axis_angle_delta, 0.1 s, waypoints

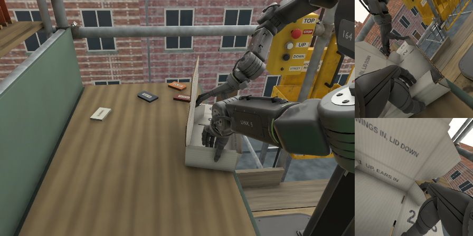R 378 -245 73, 6 17 -98, 89 -45 -2, 81, tips 14 -32 89, 18 109 90, 3 111 90, -11 111 88, -26 105 69. L 426 -37 67, 14 9 -99, 14 98 11, 45, tips 12 -9 105, 17 -66 105, 3 -68 104, -11 -64 102, -23 -62 92. Base. Camera 605 507 559, -10 -83 -56, -99 11 1

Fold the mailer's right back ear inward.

right position: 0.0 0.0 -0.2; rotation: -0.50 -0.71 0.50 0.9; thumb: -0.4 0.1 0.2; index: 0.1 -0.2 0.1; middle: 0.0 -0.1 0.1; ring: 0.0 0.0 0.1; little: 0.0 0.0 -0.1
left position: -0.1 0.2 -0.6; rotation: 0.96 0.08 0.26 0.9; gripper: 3.0; thumb: 0.1 -0.5 0.0; index: 0.0 0.1 0.0; middle: 0.0 0.2 0.0; ring: 0.0 0.1 -0.1; little: 0.0 0.0 0.0
base: 0.0 0.0 0.0
